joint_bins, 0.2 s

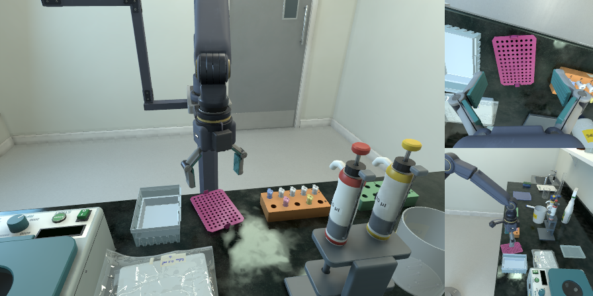R joints 1 42 -4 84 4 55 -23, 602 -30 76, 0 0 -100, -29 96 0, 96. Camera 1062 -77 405, -87 12 -48, 14 99 0

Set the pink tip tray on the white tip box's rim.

130 135 129 127 128 121 125 255
